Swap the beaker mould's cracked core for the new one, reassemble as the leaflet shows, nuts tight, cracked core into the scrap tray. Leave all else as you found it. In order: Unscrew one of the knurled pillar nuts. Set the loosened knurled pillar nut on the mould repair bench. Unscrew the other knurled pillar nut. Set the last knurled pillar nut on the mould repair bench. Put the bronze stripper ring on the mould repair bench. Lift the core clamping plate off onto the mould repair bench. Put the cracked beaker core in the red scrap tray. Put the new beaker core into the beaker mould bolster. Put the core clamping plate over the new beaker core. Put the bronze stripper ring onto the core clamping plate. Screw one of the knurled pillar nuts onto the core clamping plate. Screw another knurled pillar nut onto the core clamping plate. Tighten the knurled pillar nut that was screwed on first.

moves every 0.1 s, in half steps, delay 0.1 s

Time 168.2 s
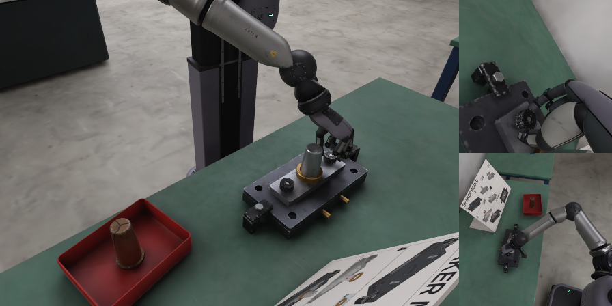C539 R555610388500600500585500447017t508519604i515560606m505538553r491536547e472534424

R499474502t503494500i498506500m500500505
R495450497t503497500i498503499m500500505r500499504
R486422489500498500500m500500505r501499504
R473404479500494500500m500499504r501499504
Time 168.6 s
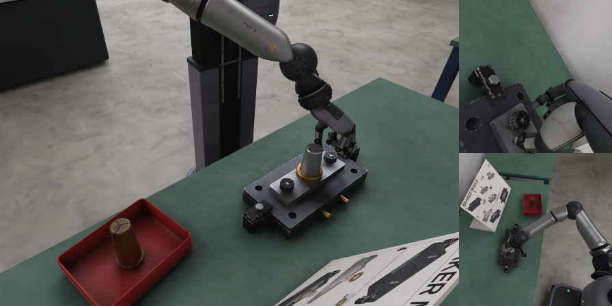C539 R554604387500600500585500447025t512513604i513565605m505538558r491535552e470531425

R459402468500492500500m500499504r500499504
R445416456502492501500
R429442444502492501500
R418472435500494500500e454530507
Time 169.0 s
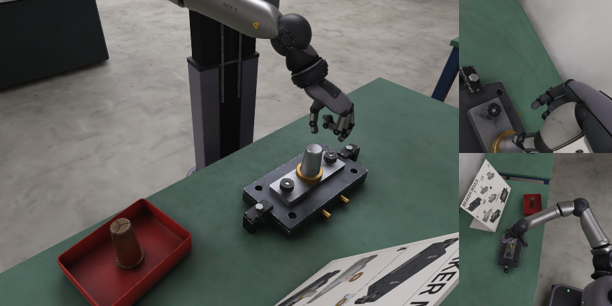C539 R546590380500600500587500450025t512513604i513565605m505537562r491534555e463530427

R416508434500494500500
R423538438500494500500
R437568449499492502500t501501500
R453584462
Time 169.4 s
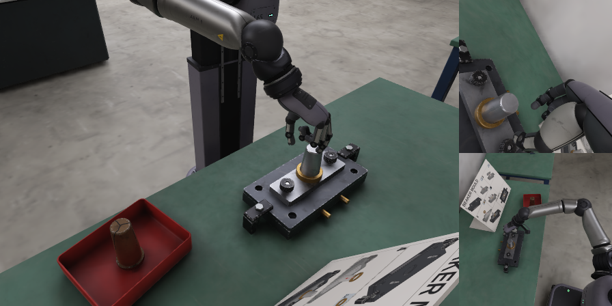C539 R533594369500600500589500454025t512513604i513565605m505537562r491534555e458537427

R468582476499496502500
R481570486
R491556495500498500500
R498546499
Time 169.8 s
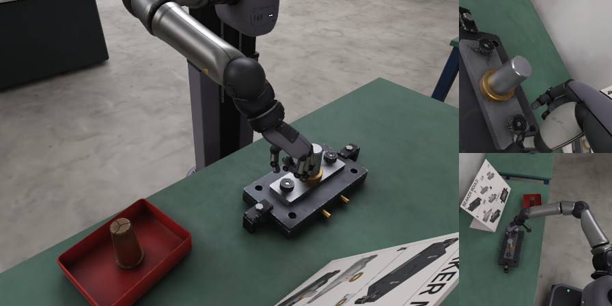C539 R529607366500600500590500456024t513514604i513565605m505537562r491534555e458542426

R500530500
hold
hold
hold
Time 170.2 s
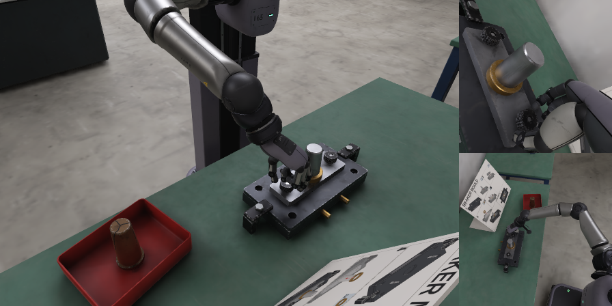C539 R529611366500600500590500456024t513514604i513565605m505537562r491534555e459544426

R501498503
Rt500509500i500491500
Rt500511500i500489500
Rt500511500i500489500
Rt500502500i500498500
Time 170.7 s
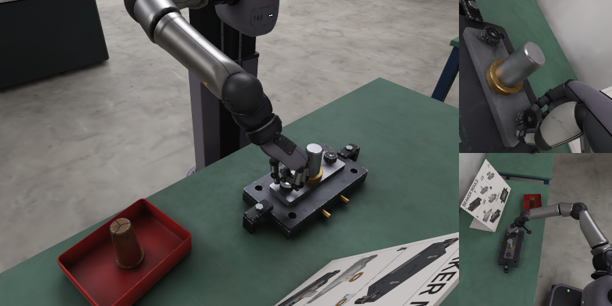C539 R529610366500600500590500456013t513521605i513558605m505537562r491534555e459544426

Rt501514496i502487496m500500498r500500498
Rt503526490i504475490m500500497
Rt503530486i505471486r500500497
Rt503529487m500500497
Rt503531486i506469485m500500497r500500498
Rr500500498
Rm500500497r500500498
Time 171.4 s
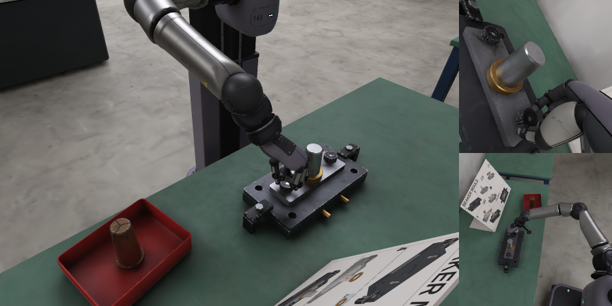C539 R529611366500600500590500456011t513523604i513556605m505537557r491534552e459544426

hold
Ri505470486m500500498r500501498
Rm500500498r500501498
R501498503498504499500
R501498503498514499500m500501498r500501498
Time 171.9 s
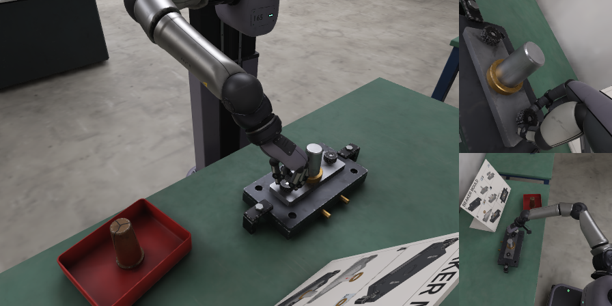C539 R529611366500600500590500455011t513523604i513556605m505537554r491535549e459544426

R501498503498528499500e496486502
R501498503500536500500
R502498501500540500500
R502498501500542500500
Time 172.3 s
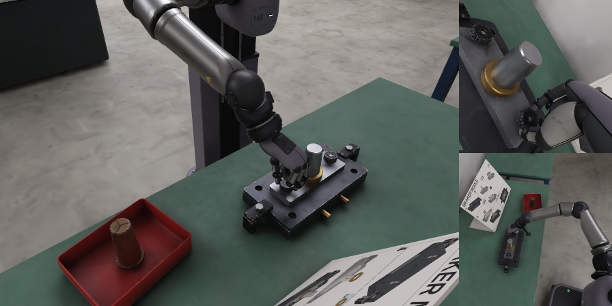C539 R529611366500600500581500441011t510523604i514556605m505538553r491536547e459540426

R502498501498540499500t507531486
R500498500498530499500
Rt511532486
hold
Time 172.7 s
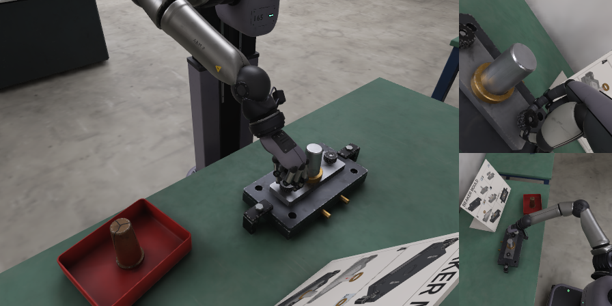C539 R529611366501600499569499427011t508523604i515556605m505538553r491536547e461535426

hold
hold
hold
R502498501502510501500
R501498503502526501500t511532486i504470486e512484500
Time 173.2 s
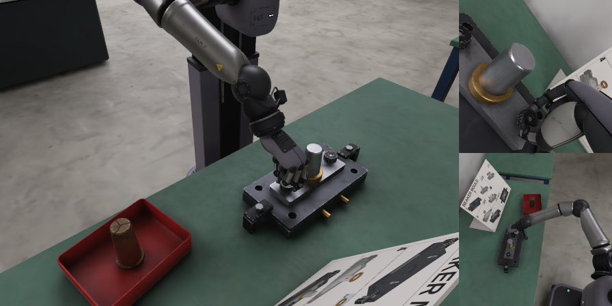C539 R529611366501600499568499427011t509523604i515556605m505538553r491536547e461535426

R501498503502538501500
R501498503500546500500
R499498502498540499500t512532485i505470486
hold
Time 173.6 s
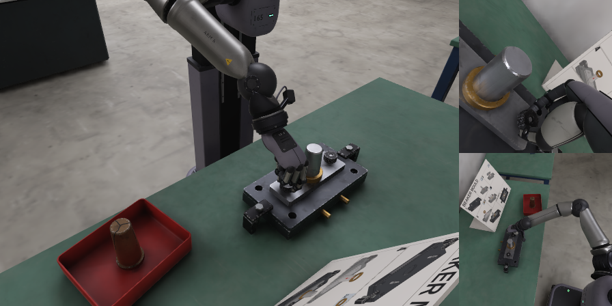C539 R529611366500600500553500415011t509523604i513556605m505538553r491536547e464532426

hold
hold
hold
hold
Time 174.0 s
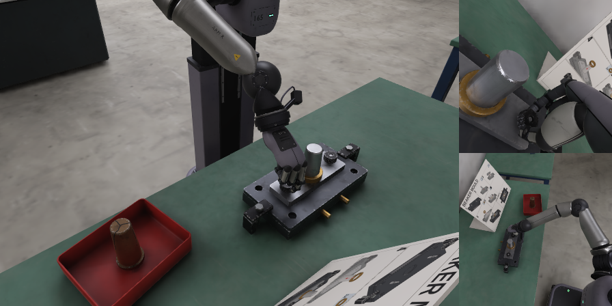C539 R529611366501600499546499411011t509523604i514556605m505538553r491536547e465531426

R500498500499506502500t514532485
R500498500500518500500
R500498500500530500500
R501498503500538500500
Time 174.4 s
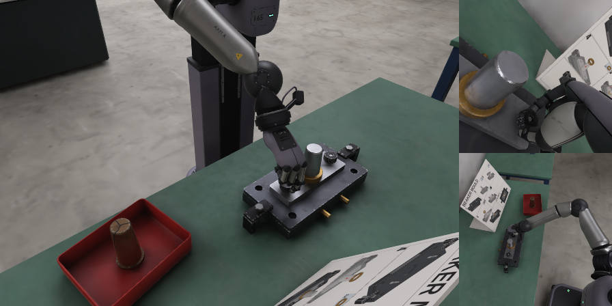C539 R529611366501600499540499408011t510523604i514556605m505538553r491536547e466531426

R501498503500540500500
R501498503500530500500
Re507504497
Rt516533484
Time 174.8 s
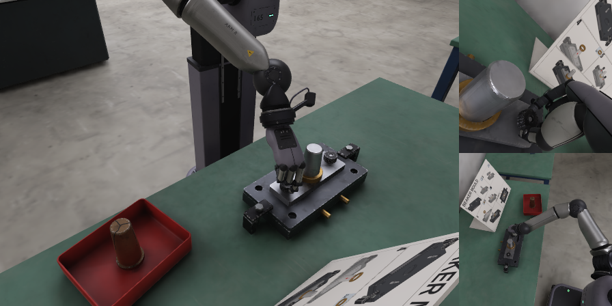C539 R529611366501600499524499403011t509523604i514556605m505538553r491536547e468530426

hold
R499498502500500500500t502526488
Rt492509497i505473486
Rt492500503i505475487
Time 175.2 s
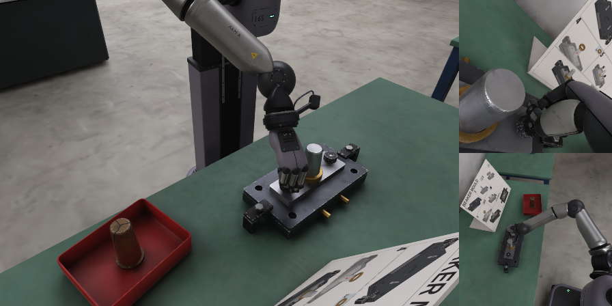C539 R530611364501600499523499403000t523552592i514548603m505538553r491536547e468530425

hold
R496496514i505474486
Rt495501500i506473485
hold
R499496509t494497502i505477488m500501499r500501498
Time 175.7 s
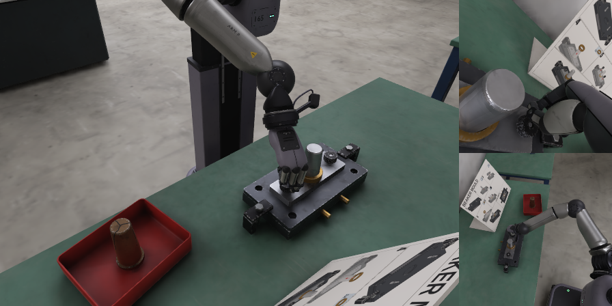C539 R530611364501600499523499403000t521553593i513549604m505538553r491536547e468530426

R503492502t493490506i503484494m500501498
R506484499t492483508i501493497
R504474500t492478510i500501500r500501499
R503466502m500499502r500500501
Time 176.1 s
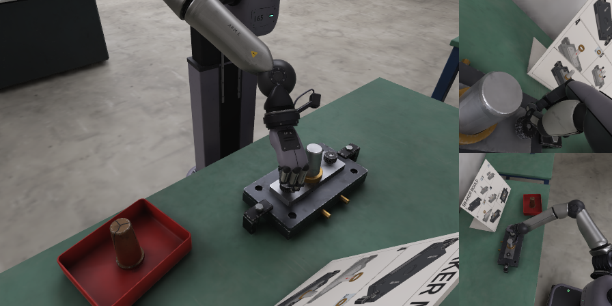C539 R531609364501600500523499403000t520543598i513549604m505539551r491537545e469530426

R501464503m500499504r500499503
R502472501t498502499i501493498m500499505r500498504
Rt499496501i499505501m500499506r500498505
Rt500504499i500499500m500499508r500498507
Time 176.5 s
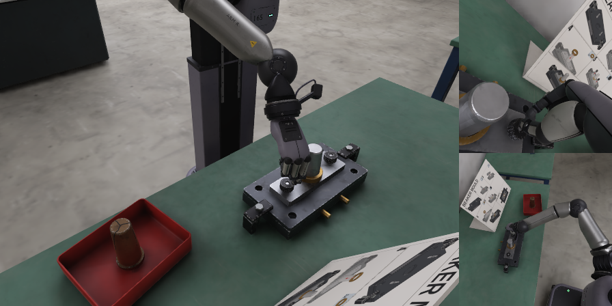C539 R531605364501600500523499403000t514533603i514547603m506537556r491535549e469528426

Rt499495502i498507502
Rt500503499i500498499
Rt499496501i499502501r500500502
hold
Rt500493501i499504501
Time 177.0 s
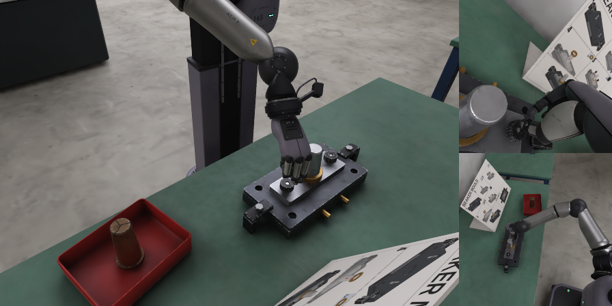C539 R531604364501600500524499403000t513531604i513551605m506536562r491534555e469528426

R494494501501498494500t500487500i499511500
R488486500504494486500t500480500i499519500
R479476496510490476500t500475500i500525500
R472468497514488466500t500479500i500520500
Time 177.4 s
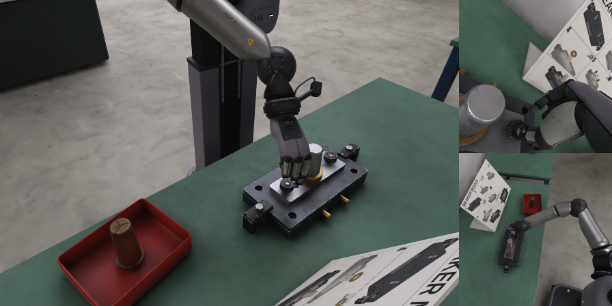C539 R530603364505600501525500403023t513515605i512565606m506536562r491534556e464529427

R466464493517486461500
R466462493516486458500
R465460492516484458500
R465460492516484458500
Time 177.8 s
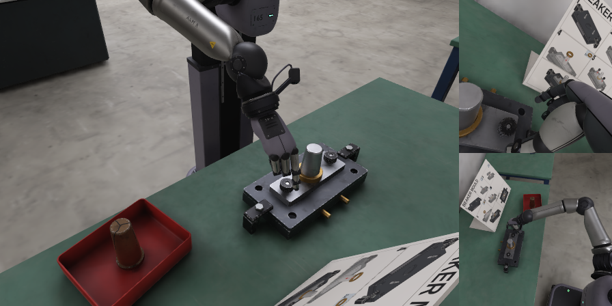C539 R525598363526596512533503406048t513498605i512581606m506536562r491534556e453534430

R465460492517484457500
R465460492517484457500
R466460493516484456500
R466460493516484456500
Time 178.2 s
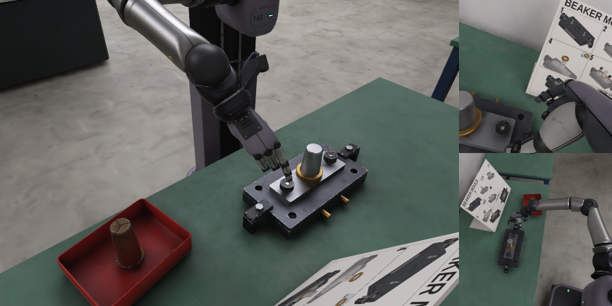C539 R520592362546586524542504409048t513498605i512581606m506536562r491534556e446542432

R470464495513486461500
R476470497511488467500
R485480498508492476500
R493488500
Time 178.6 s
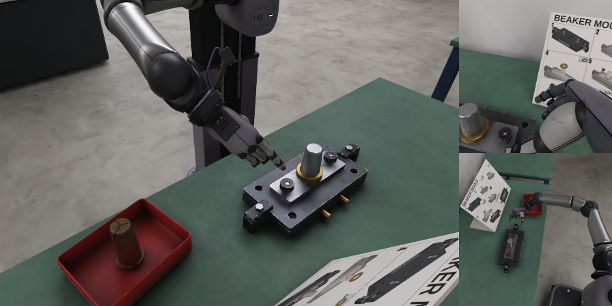C539 R516586361560572534549501413048t513498605i512581606m506536562r491534556e445546432

hold
hold
hold
hold
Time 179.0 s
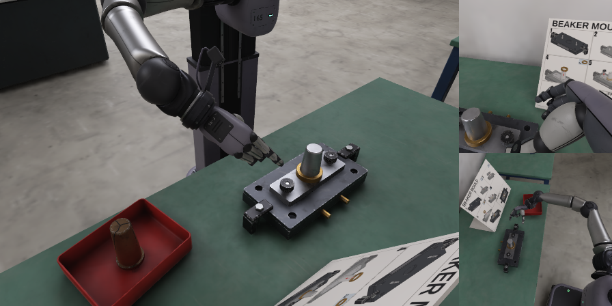C539 R515585361563569536550500413048t513498605i512581606m506536562r491534556e445546432

hold
hold
R502500501
hold
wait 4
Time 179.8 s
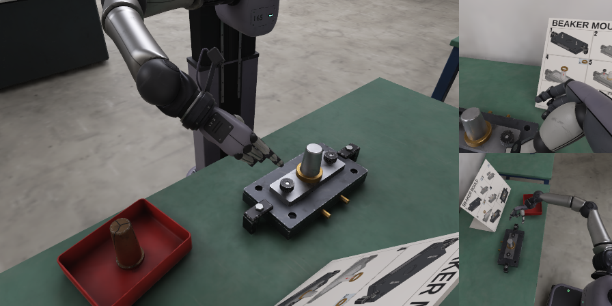C539 R515585361563569536550500413048t513498605i512581606m506536562r491534556e445546432

hold
hold
hold
hold
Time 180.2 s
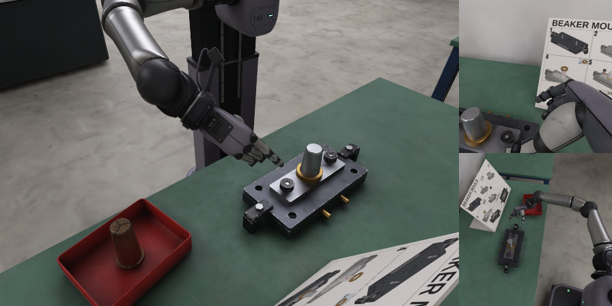C539 R515585361563569536550500413048t513498605i512581606m506536562r491534556e445546432

done
